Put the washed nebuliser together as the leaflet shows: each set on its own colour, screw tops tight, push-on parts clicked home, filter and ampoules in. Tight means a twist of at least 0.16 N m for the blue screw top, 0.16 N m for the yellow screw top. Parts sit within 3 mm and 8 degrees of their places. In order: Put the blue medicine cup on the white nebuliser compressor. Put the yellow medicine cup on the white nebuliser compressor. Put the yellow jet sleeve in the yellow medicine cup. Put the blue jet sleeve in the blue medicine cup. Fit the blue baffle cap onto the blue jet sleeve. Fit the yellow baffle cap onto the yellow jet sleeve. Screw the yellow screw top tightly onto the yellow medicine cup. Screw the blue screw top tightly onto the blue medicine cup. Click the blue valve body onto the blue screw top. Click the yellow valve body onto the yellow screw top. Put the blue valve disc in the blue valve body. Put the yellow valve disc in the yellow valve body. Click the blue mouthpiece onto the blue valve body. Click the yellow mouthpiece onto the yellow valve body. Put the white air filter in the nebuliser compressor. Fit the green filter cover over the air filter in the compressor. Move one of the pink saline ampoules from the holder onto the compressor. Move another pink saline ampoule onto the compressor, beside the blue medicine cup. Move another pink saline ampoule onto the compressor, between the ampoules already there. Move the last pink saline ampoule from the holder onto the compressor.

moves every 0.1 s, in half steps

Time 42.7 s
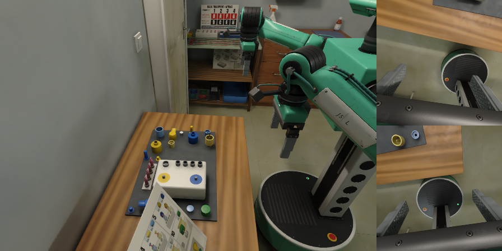C539 R557610484499600500510500600110e585583569 L557609363500600500509500600110e614595302

R503498503 L503498503
R503494503 L503494503
R502484501e498486499 L501482502e498484501
R502468501e498470499 L501466502e498468501
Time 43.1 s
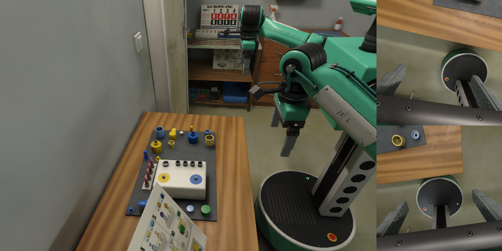C539 R557608484500600500510500600110e585582569 L557607363500600500509500600110e614594302

R504456501e498460499 L503454503e498458501
R503448503e499456498 L504446501e495456503
R503444503e499454498 L504444501e493454504
R501446502e499454498 L501448502e495454503
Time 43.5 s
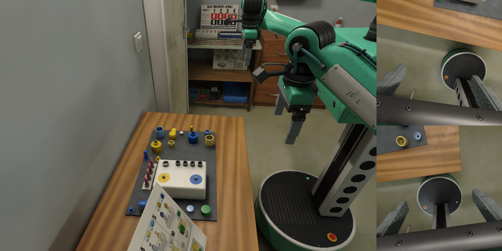C539 R557597484500600500510500600110e585572568 L558596362500600500509500600110e613584302

R502454501e499458498 L501454502e495456503
R504462501e498462499 L503460503e498460501
R503460503e500460500 L503458503e498458501
R501458502e500462500 L504458501e498460501
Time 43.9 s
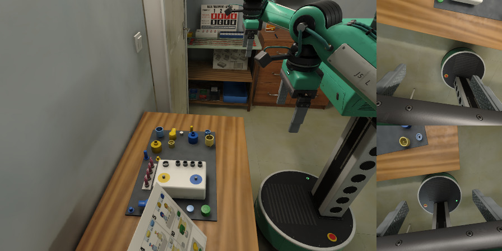C539 R557588484499600500510500600110e585563568 L557587363500600500509500600110e613575302

R503460503e498466499 L503460503e496464501
R503462503e498464499 L503462503e498462501
R501466502e498464499 L501464502e498460499
R501478502e498474501 L502476501e500468500
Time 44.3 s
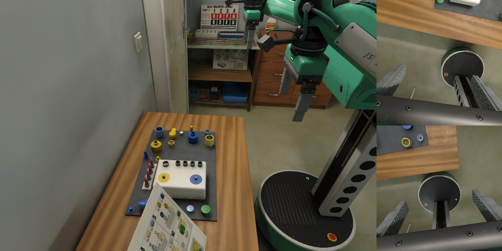C539 R557581484499600500510500600110e585555569 L557580363500600500509500600110e613566302

R504492501
L503498503
hold
hold
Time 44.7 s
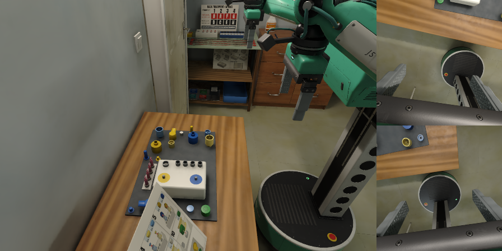C539 R557581484500600500510500600110e584553569 L557580363500600500509500600110e614565301

R503496503
B501500498
B503500488
B506500472
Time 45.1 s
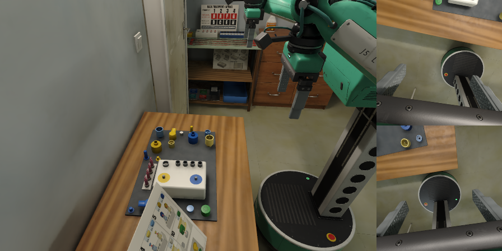C539 R557580486499600500512500599110e586553570 L555579365500600500512500599110e611565302

B509500456
B513499444
B515499435
B516499432
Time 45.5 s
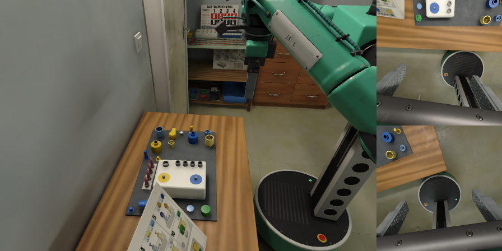C539 R558580505500600500527500596110e600553584 L538580386500600500526500597110e583565316

B515499431
B514499435
B512499444
B510500458
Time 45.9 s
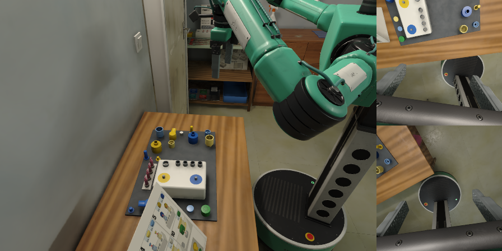C539 R564580528500600500544500590110e620553598 L522579414500600500544500590110e554565337

B506500473
B503500488
hold
hold
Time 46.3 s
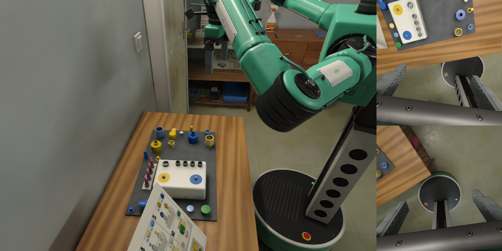C539 R567580533499600500549500587110e626553600 L519579422500600500548500588110e546565344

hold
hold
hold
hold
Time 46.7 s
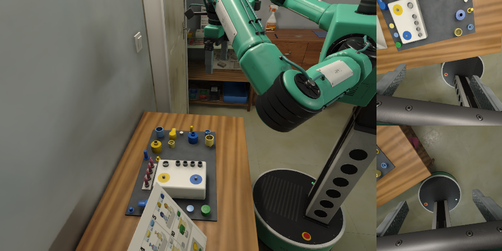C539 R567580534500600500549500587110e626553600 L519580422500600500548500588110e546565344

hold
L501502504
L477530520500502500500
L451562538500502500493
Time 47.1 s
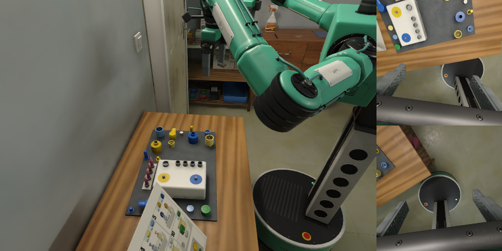C539 R567580533499600500549500587110e626553600 L515584425500600500549500587110e545565345

L439584548500504500500
L435594551500504500488
L435598551500504502500
L437598550500504502489e468520543
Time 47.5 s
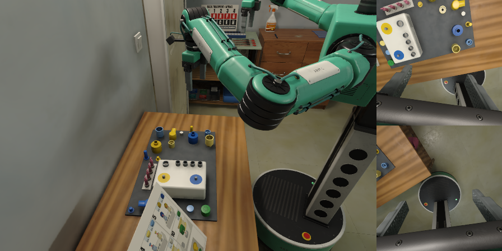C539 R566580533500600500549500587110e626553600 L501604435501600500551500586081e539570352

L439598550
L439598550500502502488
L437600548500504502500
L437600548500504502489
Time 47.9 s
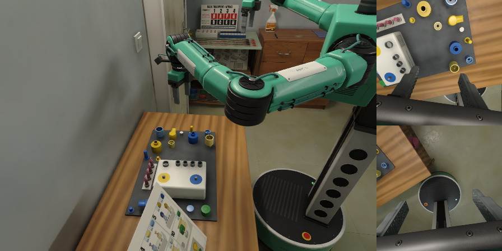C539 R567580533500600500549500587110e626553600 L487626445501600499553500585058e532576363

L437598548503504504500
L439598548503504504491e472534569
L439598548e473536577
L437598550500502502500e475540587
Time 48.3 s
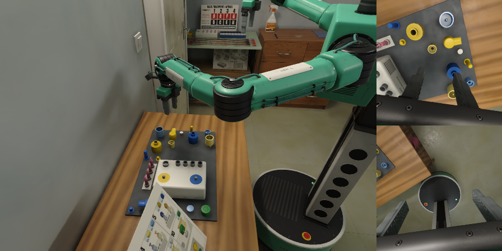C539 R567580533500600500549500587110e626553600 L473648456501600500555499584048e526584377

L439598548500504502500e480542590
L439596548
L442590543501502504500
L449582538500502502500
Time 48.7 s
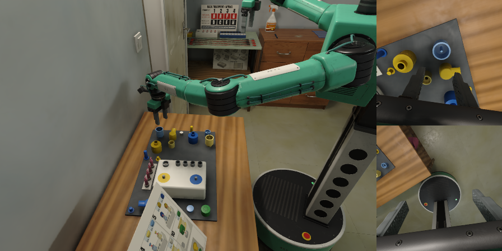C539 R567580533500600500549500587110e626553600 L460668465501600500557500582048e523593397

L466556528500502502500
L480532517
L491512507
L498502502
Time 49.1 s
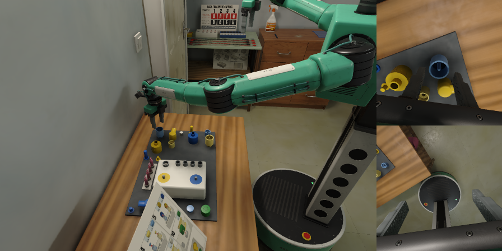C539 R567580533500600500549500587110e626553600 L455675468500600500557500582048e523598408

hold
hold
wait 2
L504494499
L506494499
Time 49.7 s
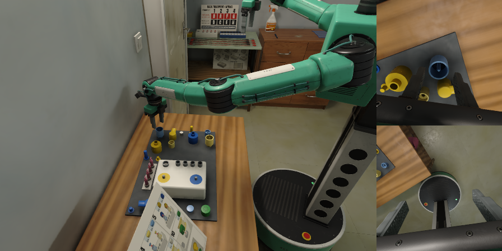C539 R567580534500600500549500587110e626553600 L455675468500600500557500582048e523598408

hold
L504496501
hold
hold
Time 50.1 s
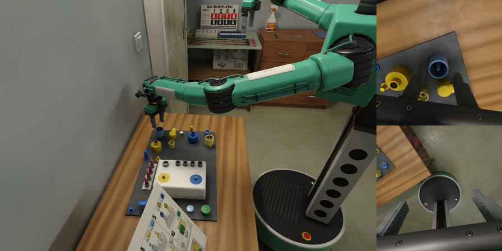C539 R567580533500600500549500587110e626553600 L456675469500600500557500582048e523598407

L504520497500502500500
L506544497
L506550497
L502538498
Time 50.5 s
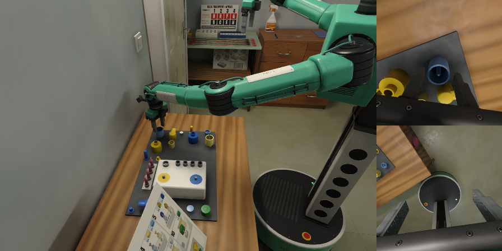C539 R567580533500600500549500587110e626553600 L456682468500600500558500581048e524602409

L502526500
L504518501
L504510499
L504504497500500502484
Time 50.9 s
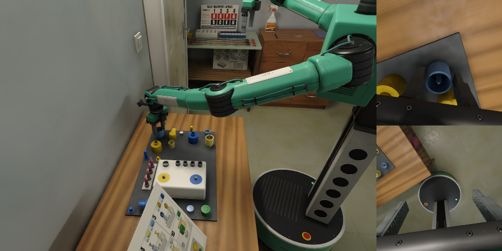C539 R567580533500600500549500587110e626553600 L456687468500600500558500581048e525604411

L502500500
hold
hold
L504496499
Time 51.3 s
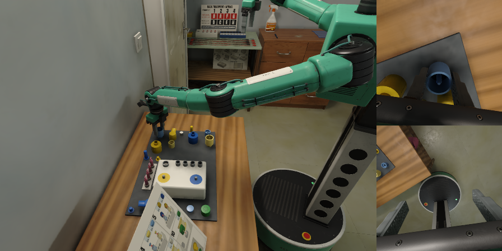C539 R567580533500600500549500587110e626553600 L456687468500600500558500581039e525605411

L504488499500500500504
L503470495e494482499
L511436480
L522406460
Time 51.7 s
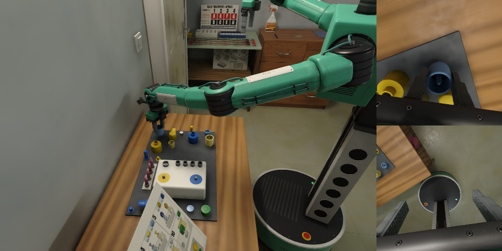C539 R566580534500600500549500587110e626553600 L456683467500600500558500581039e524600406

L538410431
L549426411
L553448399e521468385
L556460394e531468386
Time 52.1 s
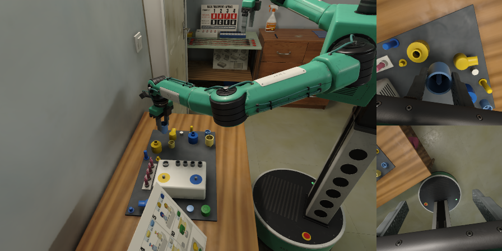C539 R567580533500600500549500587110e626553600 L466665449499600500558500581039e526592381

L560470392
L560476390
L560482390500498498500
L560488390
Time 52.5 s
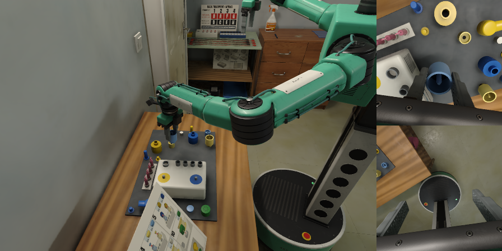C539 R567580533500600500549500587110e626553600 L478661426499600501558500582039e537587356

L559492388
L559494388
L560496390
L558500392
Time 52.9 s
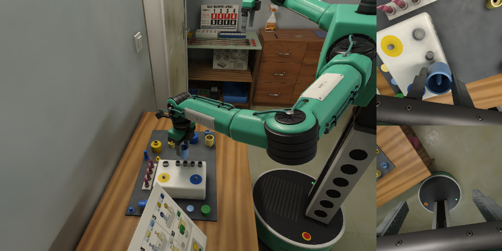C539 R567580533500600500549500587110e626553600 L489660405499600501557500582039e553582337

L554504403
L546506418
L530506445
L517504469
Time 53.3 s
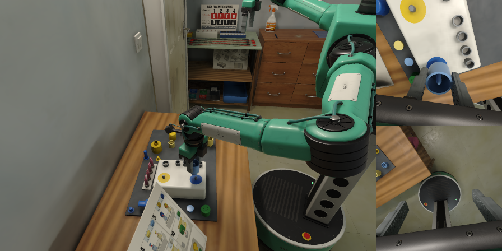C539 R567580533500600500549500587110e626553600 L499661385500600501557500582039e566578326

L508502487
L506500497498498500500
hold
hold
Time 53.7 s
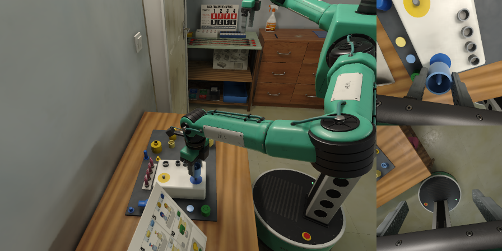C539 R566580533500600500549500587110e626553600 L500662383500600500557500582039e567577325

hold
L503506504
L505516505
L505518505
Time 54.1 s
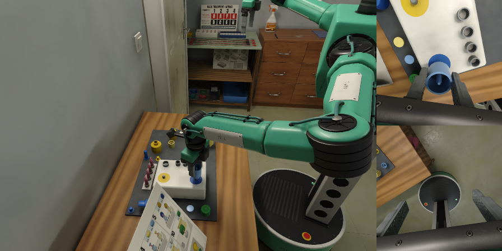C539 R567580533500600500549500587110e626553600 L501665384500600500557500582039e566578326

L502516502
L502518502
L504520501
L504516501
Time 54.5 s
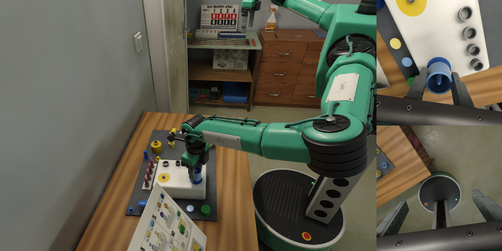C539 R567580533500600500549500587110e626553600 L501669384500600500557500582039e565579327

L502512500
hold
hold
L502502502
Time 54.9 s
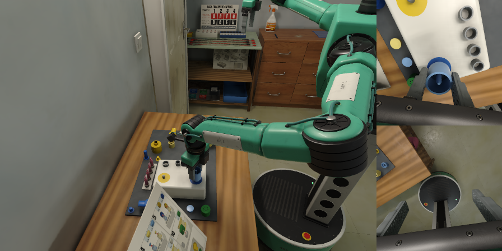C539 R567580533499600500549500587110e626553600 L501669384500600500557500582039e565579327

L504496501
L504494501
hold
hold
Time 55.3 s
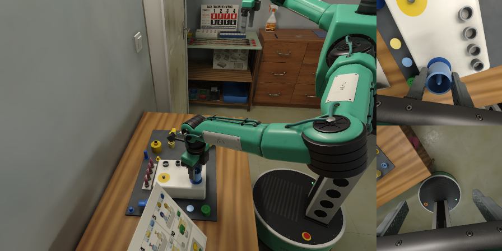C539 R566580533500600500549500587110e626553600 L501669384500600500557500582039e565579327

L502494502502502500515
L502494502502502500509
L502494502500500500500
hold
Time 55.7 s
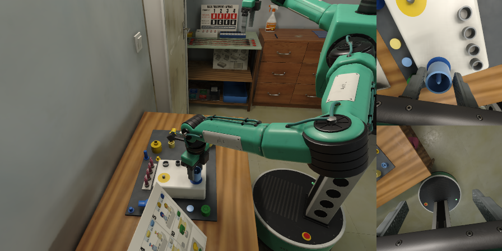C539 R567580533500600500549500587110e626553600 L501668384500600500557500582048e565579327

L502480500
L502448500
L506434513
L514448538
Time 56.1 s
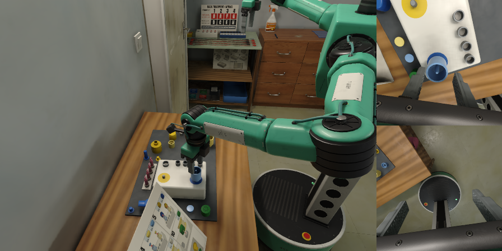C539 R567580533500600500549500587110e626553600 L501660385500600500557500582048e567577325

L523474567
L529500595
L532516612500502500500e442520541
L534524614e435520553
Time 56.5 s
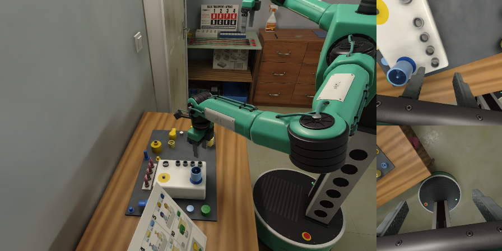C539 R566580533500600500549500587110e626553600 L507659406500600500557500582048e560580331

L534528614
L535532610
L535534610
L535536610
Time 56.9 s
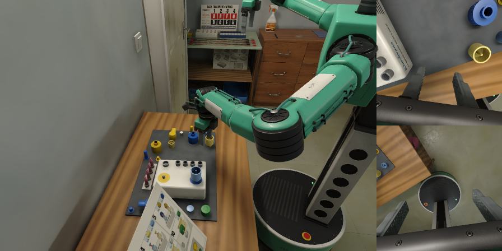C539 R567580533500600500549500587110e626553600 L513666427500600500557500582048e546586344

L533536606
L529534597
L524526575500502500500e463526564
L518516550e475514546
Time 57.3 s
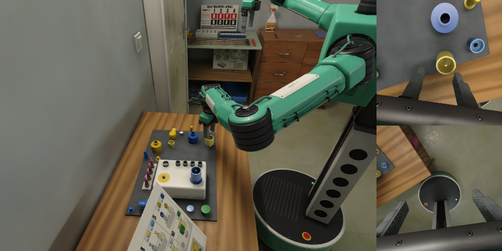C539 R566580534500600500549500587110e626553600 L518674448500600500558500581048e536594359

L511508529
hold
hold
L502498500
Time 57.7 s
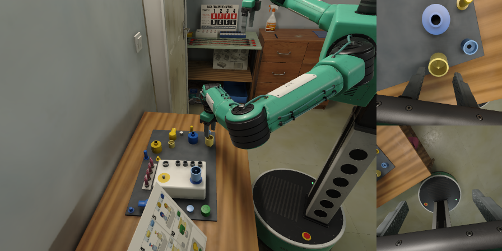C539 R567580533500600500549500587110e626553600 L519675450500600500558500581048e535595363

hold
L502510500
L500532498502500500500
L499546496
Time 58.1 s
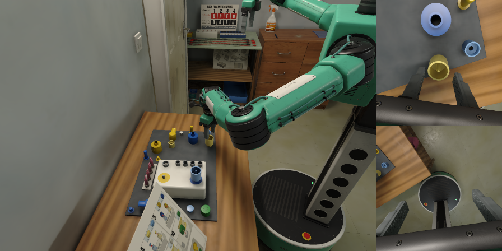C539 R567580533500600500549500587110e626553600 L519678450500600500558500581048e535596363

L502546498
L502534500
L502524502
L502514502
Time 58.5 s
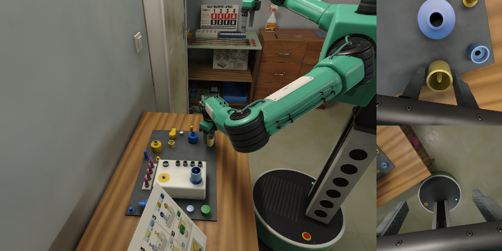C539 R567580533500600500549500587110e626553600 L519687450500600501558499581048e535600364

L502508500
L502502500500498500484
hold
hold
hold
